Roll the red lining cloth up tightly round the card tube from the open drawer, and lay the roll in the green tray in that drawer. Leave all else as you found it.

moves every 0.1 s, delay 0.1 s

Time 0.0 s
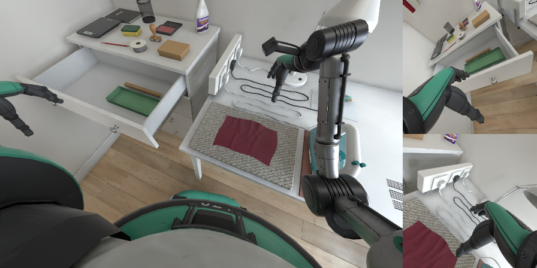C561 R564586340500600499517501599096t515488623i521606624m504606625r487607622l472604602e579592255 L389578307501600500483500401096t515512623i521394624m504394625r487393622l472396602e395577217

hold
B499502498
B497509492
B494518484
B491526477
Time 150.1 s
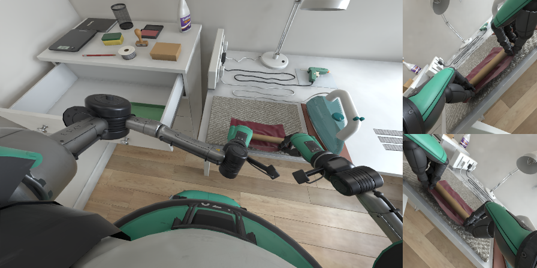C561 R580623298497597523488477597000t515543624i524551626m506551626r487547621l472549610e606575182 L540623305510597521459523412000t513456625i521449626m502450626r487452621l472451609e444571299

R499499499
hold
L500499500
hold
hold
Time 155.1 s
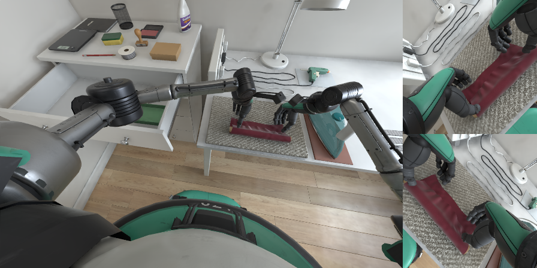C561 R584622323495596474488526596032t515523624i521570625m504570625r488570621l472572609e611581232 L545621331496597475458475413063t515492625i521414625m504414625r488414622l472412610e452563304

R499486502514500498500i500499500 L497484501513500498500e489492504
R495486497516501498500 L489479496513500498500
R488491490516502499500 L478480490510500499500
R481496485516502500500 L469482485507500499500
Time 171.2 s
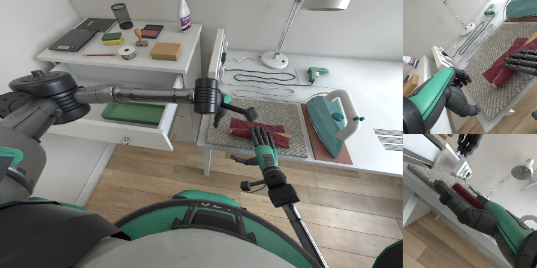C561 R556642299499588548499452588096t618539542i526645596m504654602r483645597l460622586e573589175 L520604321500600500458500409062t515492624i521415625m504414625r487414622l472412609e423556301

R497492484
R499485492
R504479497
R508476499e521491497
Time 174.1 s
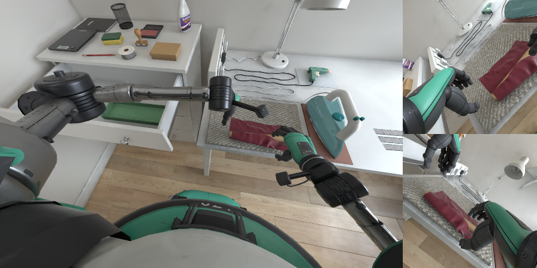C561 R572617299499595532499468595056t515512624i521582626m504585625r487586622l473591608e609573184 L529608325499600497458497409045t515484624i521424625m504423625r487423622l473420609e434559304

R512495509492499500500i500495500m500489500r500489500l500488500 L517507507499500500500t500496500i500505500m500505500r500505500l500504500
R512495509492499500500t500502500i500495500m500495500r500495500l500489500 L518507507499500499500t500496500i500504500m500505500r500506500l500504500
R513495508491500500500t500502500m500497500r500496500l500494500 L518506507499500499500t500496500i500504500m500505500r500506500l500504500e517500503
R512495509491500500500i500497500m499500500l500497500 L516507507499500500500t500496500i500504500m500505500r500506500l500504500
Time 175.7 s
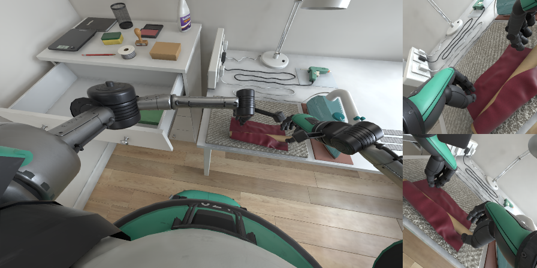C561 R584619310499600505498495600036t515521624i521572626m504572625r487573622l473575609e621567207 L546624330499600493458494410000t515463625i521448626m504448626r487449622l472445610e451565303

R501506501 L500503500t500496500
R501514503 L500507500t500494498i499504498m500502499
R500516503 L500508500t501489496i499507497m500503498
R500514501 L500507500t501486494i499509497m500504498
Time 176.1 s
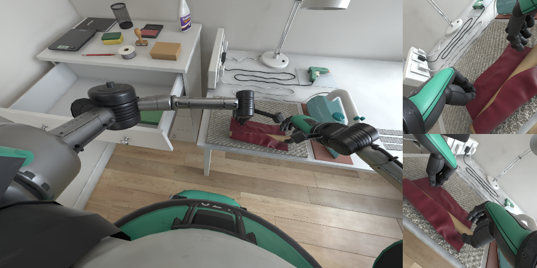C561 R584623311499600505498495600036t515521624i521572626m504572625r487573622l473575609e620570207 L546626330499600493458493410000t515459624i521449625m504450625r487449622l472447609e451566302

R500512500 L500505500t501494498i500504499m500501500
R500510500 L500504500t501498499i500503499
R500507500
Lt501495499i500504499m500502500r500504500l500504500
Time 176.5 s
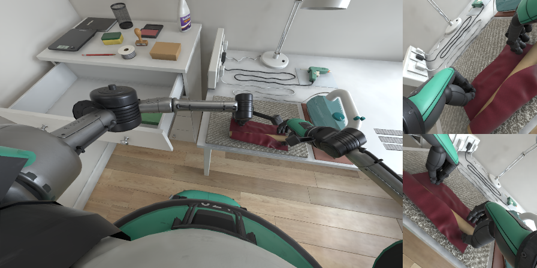C561 R584628311499600505498495600036t515521624i521572626m504572625r487573622l473575609e619572207 L546629330499600494458494410000t514460624i521451625m504451625r487449622l472447609e452567302

Lt502488496i499506498m500503499
Lt503482493i499509496m500504498
Lt502482493i499510496m501504498
Rt500505500i500494500m500496500r500495500l500495500 Lm501504498
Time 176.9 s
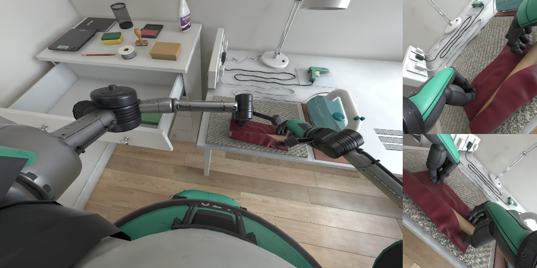C561 R584629311499600505498495600036t515521624i521572626m504572625r487573622l473575609e618572207 L546629330499600494458494410000t514458624i521451625m504452625r487453622l472451609e452567302

hold
R500500499t500505500i500494500m500495500r500495500l500495500 L500501500
Rt500504500i500494500m500496500r500495500l500495500
R500499499t500504500i500494500m500496500r500495500l500495500
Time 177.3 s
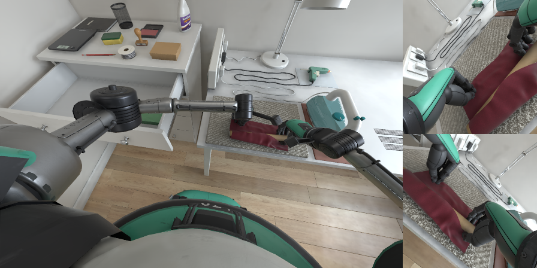C561 R584629311499600506498494600025t515526625i521566626m504567625r487566622l472569609e619572206 L546629330499600494458494410000t514457624i522451625m504452625r487453622l472451609e452567302

Rt500499500i500499500m500495500r500495500l500495500
R500500498m500495500r500495500l500495500
R499499498m500495500r500495500l500495500
R499498497t500502499i500497499m499500500r500496500l500496500
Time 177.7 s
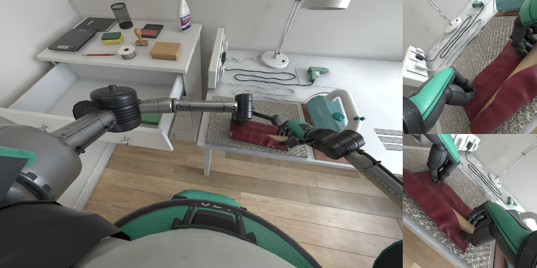C561 R584628310499600505498495600024t515524625i521565626m504562625r487560622l472562609e619572206 L546629330499600494458494410000t514457624i522451625m504452625r487453622l472451609e452567302

R499496495t500509498i500494498m500500499l500497500
R499494493t501516497i500491498m500498499
R499494491t501520495i500489497m500496498r500497499e506488495
R498494489
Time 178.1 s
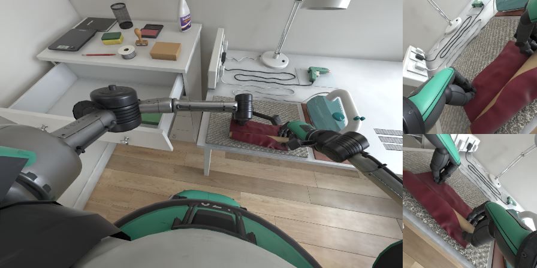C561 R584626308499600506498494600021t516527624i521564626m504562625r487559622l472559609e620568204 L546629330499600494458494410000t514457624i522451625m504452625r487453622l472451609e452567302

R498495487t501519495l500499500
R498497488i499488497 L500501499
hold
hold
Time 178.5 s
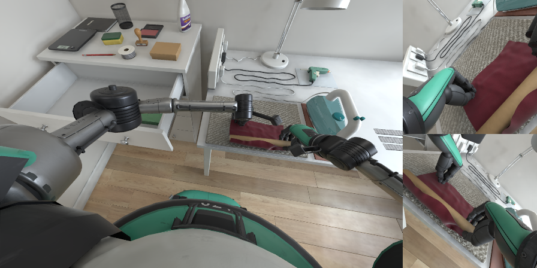C561 R583625303499600506498494600020t516527625i521564626m504562625r487559622l472558609e622565201 L546629330499600494458494410000t514457624i522451625m504452625r487453622l472451609e452567302

R500500500
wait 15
Rt500518495i500488496m501496499
hold
hold
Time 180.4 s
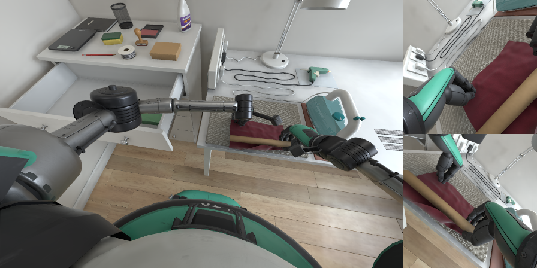C561 R583625303499600505498495600020t516527625i521563626m504562625r487558622l472558609e622565201 L546629330499600494458494410000t514457624i522451625m504452625r487453622l472451609e452567302

hold
hold
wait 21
R499500493500500501500
R498501485500500503500
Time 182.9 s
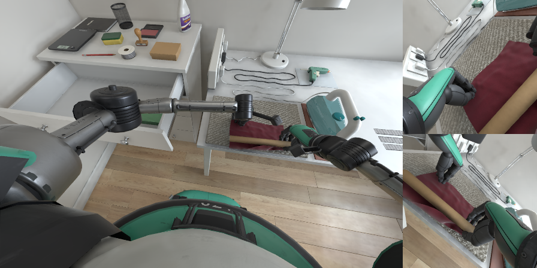C561 R583625302499600505498495600020t516527625i521563626m504561625r487558622l472558609e622564200 L546629330499600494458494410000t514457624i522451625m504452625r487453622l472451609e452567302

R497502482
R498503482500500502500
R498503481
R497504481
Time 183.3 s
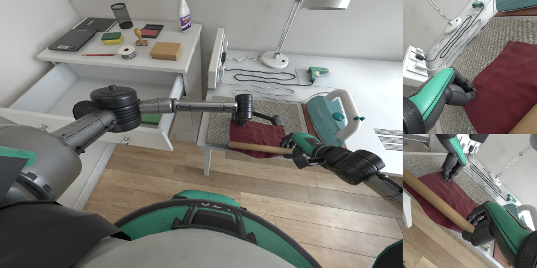C561 R582626294496600506498494600020t516527625i521563626m504561625r487558622l472558609e621560192 L546629330499600494458494410000t514457624i522451625m504452625r487453622l472451609e452567302

R497503481
R497502482
R497500485
R498498489500500500500
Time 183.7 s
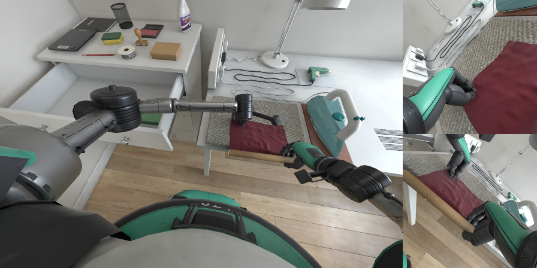C561 R580627286496600506498494600020t516527625i521563626m504561625r487558622l472558609e617559184 L546629330499600494458494410000t514457624i522451625m504452625r487453622l472451609e452567302

R499494493e499493493
R500490497
R500487502
R501487505
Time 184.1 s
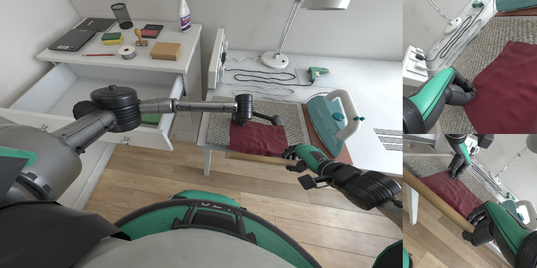C561 R580623285496600506499494600020t516527625i521563626m504561625r487558622l472558609e617557182 L546629330499600494458494410000t514457624i522451625m504452625r487453622l472451609e452567302

R500491504
hold
R500499500
hold
hold
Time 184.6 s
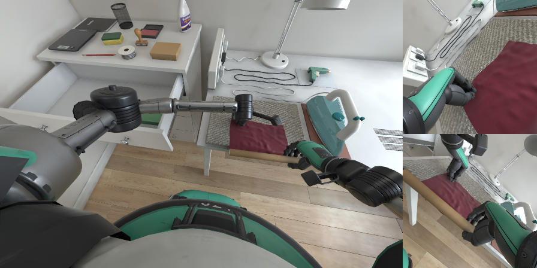C561 R580621286496600506498494600020t516527625i521563626m504561625r487558622l472558609e618557183 L546629330499600494458494410000t514457624i522451625m504452625r487453622l472451609e452567302

R502500515
R503501530500501501500
R504501536
R504502534501501501500
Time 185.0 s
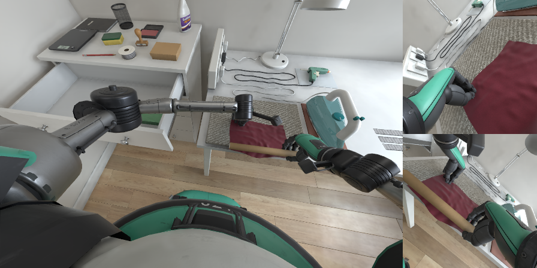C561 R581622296495600506499494600020t516527625i521563626m504561625r487558622l472558609e623557195 L546629330499600494458494410000t514457624i522451625m504452625r487453622l472451609e452567302

R504504529
R503506524
R502508517
R501508511
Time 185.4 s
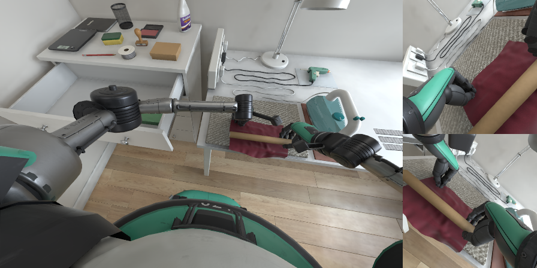C561 R583624307495600506500494600020t516527625i521563626m504561625r487558622l472558609e624562205 L546629330499600494458494410000t514457624i522451625m504452625r487453622l472451609e452567302

R500505505
hold
hold
R499504501500501499500
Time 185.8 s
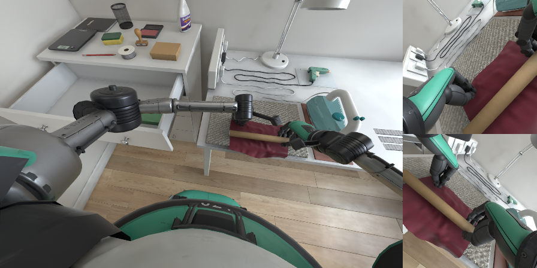C561 R583626308495600507500493600020t516527625i521563626m504561625r487558622l472558609e623564205 L546629330499600494458494410000t514457624i522451625m504452625r487453622l472451609e452567302

R498508502
R499508501500501499500
R499507500
R499504500
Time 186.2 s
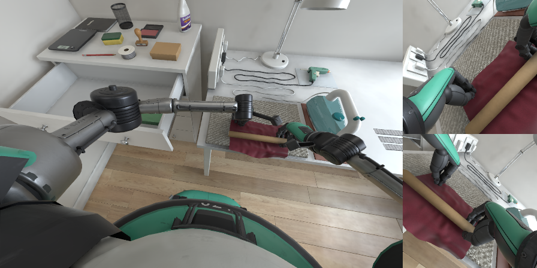C561 R583629308496600507501493600020t516527625i521563626m504561625r487558622l472558609e621568205 L546629330499600494458494410000t514457624i522451625m504452625r487453622l472451609e452567302

Rt501520494i500488496m500495498
hold
hold
Rt500518495i499489497m500496499r501498499 L499495500t502486494i498508496m500503498r500499500l500499500e499495503
Rt500510497i499495498m500501499r500503500l500505501 L497489499t502497498i499499500m499493501r500493500l499495500
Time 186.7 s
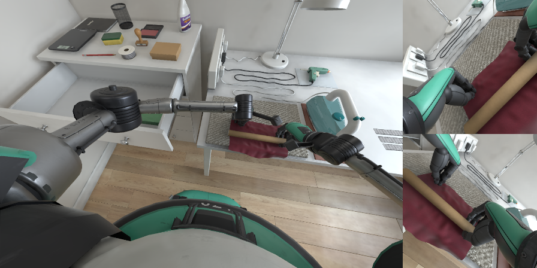C561 R582629309496600507501493600020t516527625i522563626m504561625r487558622l472558609e621568206 L546629330499600493458494410000t514457624i522451625m504452625r487453622l472451609e452566302

Rt499499499i500504499m500508500r500507500l500511501 L494484496t501513501i500486501m500486502r499483500l498483501
R500501499t499494500i500508499m500510500r500513500l500515500 L492482493t501519501i500481500m499477502r499480501l500477500
R500500499t499492501i500507500m500509501r500512500 L489482491t500519501i499484500m500484500r501487500l501483500
R500497500i500506500r500507500l501506499 L489484489501500500500i499489499m500490498r501492499
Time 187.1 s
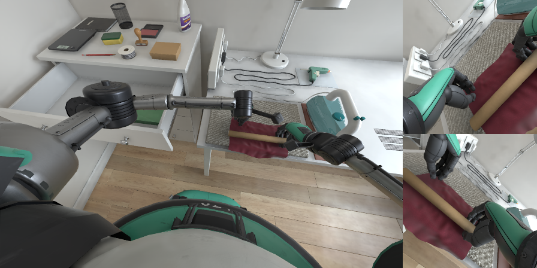C561 R582629308496600506501494600029t516525624i521569625m504570625r487568622l472571610e621568205 L543622327499600494458494410020t515470624i522436626m504434627r487435623l471432610e447564303

R500490500t499494500i500502500m500501500 L490489483503500499500t500505500r501495499l501497499
R500484499t500498500 L492494478504500498500m500499500
R499483496500499500500t500501500i500499500 L493498474505500498500e492502498
R499484493501498500500t500502500 L494499472507500498500l500499500
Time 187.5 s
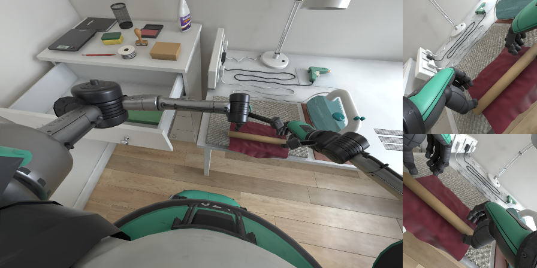C561 R582624308496600506501494600038t515519625i521573625m504572625r487573622l473574609e623564205 L539618320501600499458499409034t515478624i521429625m504429625r488429622l473427609e442564303

R499490485503497499500e510472490 L495500471507500498500
R496496476504495498500e508470482 L494501472507500498500
R494501472505493498500 L495502474507500498500
R494504472506493499500 L496504475507500497500
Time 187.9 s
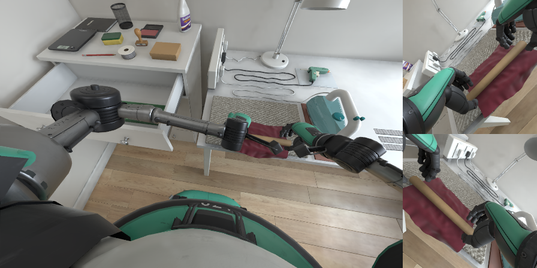C561 R581621301498599511495489599036t515521625i521572625m504572625r487573622l473574609e625554198 L537618308505599510458511410034t515478624i521429625m504429626r488428622l473426609e441567301

R497508478507495499500 L499511481507500497500
R499512485508498500500 L502517487508500497500
R501516492509499501500 L505521491508500497500e507511494
R500517495509500501500 L505520492507501496500e508510494
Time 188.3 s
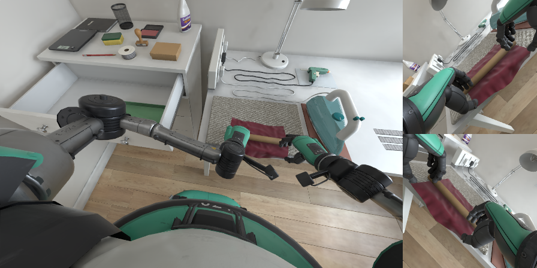C561 R580624293497598521489479597036t515521625i521572625m504572625r487573622l473574609e620557187 L537622302509598520459522411034t515478624i521429625m504429626r488428622l473426609e442572299

R499511497 L503512495505501498500e504506496
R499504499502500500500 Le502502498
R500500500 L500500500
hold
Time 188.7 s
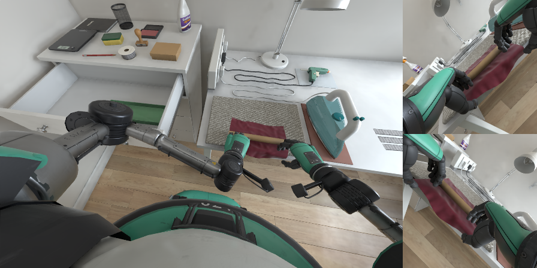C561 R580629292496595530489470595036t515521625i521572625m504572625r487573622l473574609e613562180 L538628300512596527459530414034t515478624i521429625m504429626r488428622l473426609e444574297

R500499500499500500500t500497500i500503500m500503500r500503500l500503500 L500499500499500500500t500503500i500497500m500497499r500497500l500497500
R501493500495500500500t500495500i500505500m500505500r500505500l500505500 L500493500496500501500t500506500i500494500m500494499r500494500l500494500
R501487500492500499500 L499487501493500503500m500494500
R500485505489500499500l500503500 L500486506490500505500
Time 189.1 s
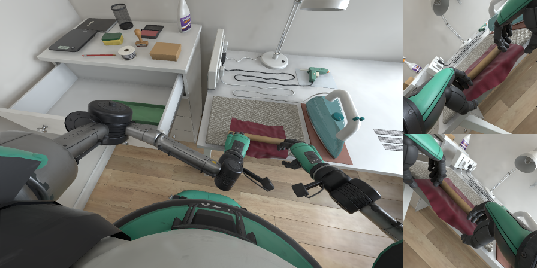C561 R580627292497597525489475596043t515518625i521576625m504576625r487576622l473578609e618558184 L538626300511597523459525413042t515482624i521424625m504425625r488424622l473422609e443573298

R501487510488500499500e527475539 L501487511489499506500
R501491513490499499500 L502491514491500505500
R500495513493499499500 L503495514493500503500
R499496513494500499500 L502496513494500502500e501492505
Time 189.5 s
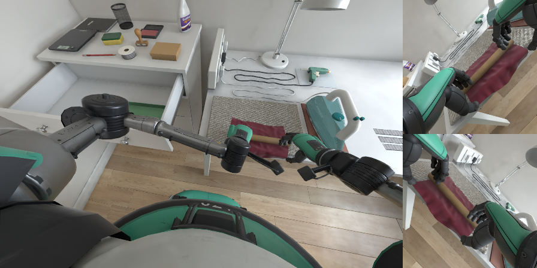C561 R581622295498599510488490599046t515516625i521577625m504577625r487578622l473580609e627548199 L538621303504600509457510410046t515484624i521423625m504423625r488423622l473420609e443570300

R503496512494501499500e515457546 L502496512495500502500e502491505
R506497512494501499500e510434559 L502497513495500502500
R504499515492500499500e499433568 L503499517493500503500
R501502520489499499500e488445568 L503502522491500505500
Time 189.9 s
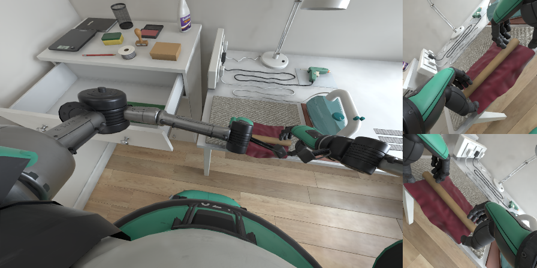C561 R583621300500600501489499599046t515516625i521577625m504577625r487578622l473580609e631524224 L539620309500600500457500410046t515484624i521423625m504423625r488423622l473420609e444567302

R499505521490499499500e482463560 L504504521491500504500
R500509515493500499500e485481541 L502509514493500503500
R500512507496500500500e491496524 L501512507496500501500
R500512502498500500500e496504513 L501513502
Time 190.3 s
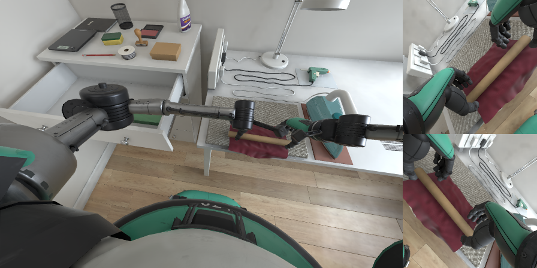C561 R583624307501599488488512599046t515516625i521577625m504577625r487578622l473580609e626514241 L541623315495599489458488410046t515484624i521423625m504423625r488423622l473420609e447566302

R500511501e500507506 L500511500500500500500
R500509500e501508503 L500509499
R501505500e500505502 L500506499
Re501502499
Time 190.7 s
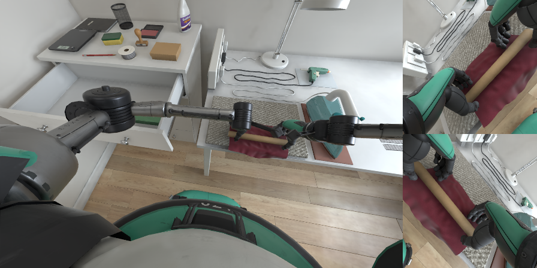C561 R583629308501599486488514598045t515516625i521577625m504577625r487578622l473580609e624517246 L541628316494599488458486410046t515484624i521423625m504423625r488423622l473420609e448567301

hold
Lm501500500
Rm500501501 Li500500501
R501502500i500501501 L500502501
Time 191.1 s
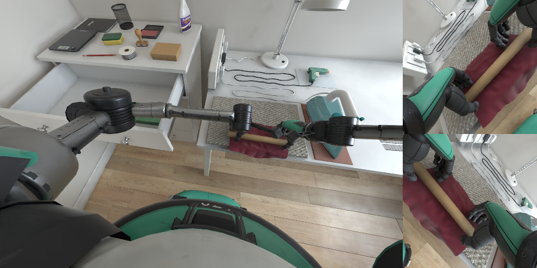C561 R583629308501599487488513598045t515516625i521577625m504577625r487578622l473580609e625517246 L541628316495599488458487410046t515484624i521423625m504423625r488423622l473420609e448568302

R501502502m500502501 L500501502
R501502505 L500502504
R502502508i500503500 L500502507
R503502510 L500502509
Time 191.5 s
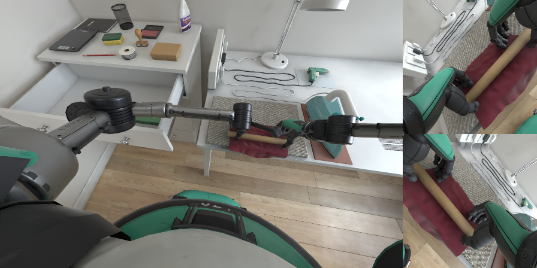C561 R583629310501599487488513598044t515516625i521574625m504576625r487578622l473580609e624517247 L541628318495599488457487410045t515484624i521426625m505423625r488423622l473420609e448567302

R503502511i500505500m500503500 L501501510i500496500
R502501508m500504501 L501501507i500495500m499500500
R501501504i500505501 L500501504i500494500
Ri500505501
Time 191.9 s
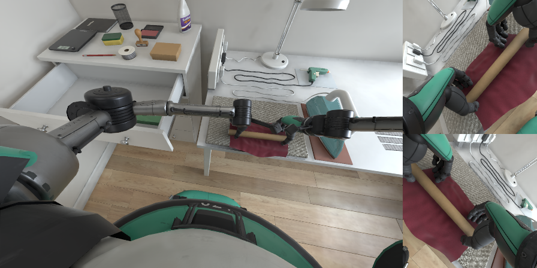C561 R583629313501599487488513598045t515516625i521576625m504577625r487578622l473580609e622516250 L542628320495599488457487410045t515484624i521425625m504423625r488423622l473420609e448567302

Li500495500
R501502500m500503500 Li500495500
R501501500t500503500i500499500m500499500r500497500l500497500 Lt500497500i500500501m500503500r500503500l500503500
R501497500t500505500i500497500r500493500l500493500 L500496501i500501500m500501500r500505500l500506500
R501492500500500500500t501510498i500494499m500496499 L500491500t501491499i500504500m500502500r500505500
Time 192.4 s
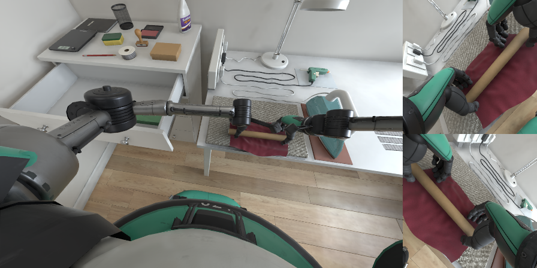C561 R583628313501599487488513598045t515517625i521577626m504578625r487576622l473578609e622515250 L541628320495599488458487410044t515483624i521423625m504424625r488424622l473422609e448567302

R500486498502500500500t501516497i500490498m500495499r500495500l500495500 L500486498502500500500t501485498i500508499m500503500r500504500l500504500
R499483496504500500500t500498500i500501500m500498500r500503500l500503500 L499483496504500499500t501486497i500508499m501504499r500503500
R499486489505500500500i500504501 L498485490505500497500t499506501i500499500m501500500r500497500l500497500
R498491483507500501500i500505501 L497490483507500496500t499511502
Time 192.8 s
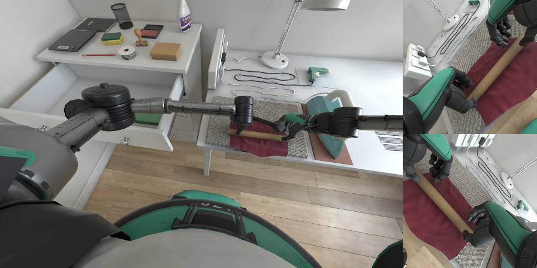C561 R583623312501600491488509599032t515526623i521571625m504574625r487572622l473575609e625515242 L541622319496600492458491410024t516469622i521431625m504428625r488429622l473427609e446566302

R497496476510500501500 L496496475509500496500m500498501e493504498
R498500471511500501500e516539438 L496500470510500496500e495506497
R498503473510500501500e508535445 L497503473509500496500e497508496
R494505479508500501500e502521466 L497506479507500497500
